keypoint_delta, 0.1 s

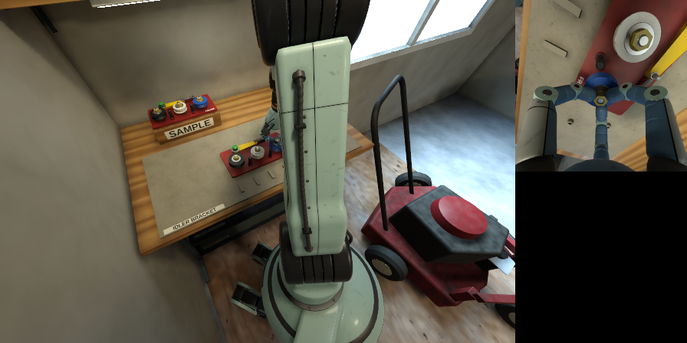R 73 517 526, 1 100 0, -46 0 89, 16, tips 0 -17 131, 14 8 130, -13 8 131. Base. Camera 574, 0 80 60, 100 0 0

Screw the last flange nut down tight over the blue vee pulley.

R500501500483500512517500490t500504497i494497496m505497496 B500500500
